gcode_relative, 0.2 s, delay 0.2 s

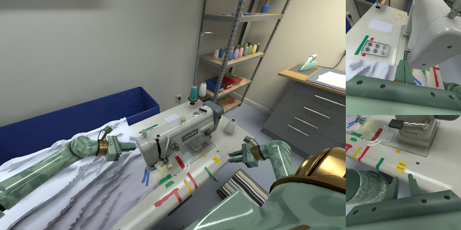R 267 -476 59, 49 42 -76, 65 -76 0, 26. L 505 -21 164, 1 -82 -58, -100 -5 5, 0. Base. Head -28 42. Camera 123 -40 672, 66 -35 -67, -47 -88 0

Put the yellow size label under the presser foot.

T1 G91 G1 X16.4 Y20.3 Z-26.9 A0.0 B0.0 C3.6 S26.0
T2 G91 G1 X-0.3 Y0.5 Z-0.1 A0.0 B0.0 C0.0 S5.0
M100 (base) 0.2 0.0 0.1
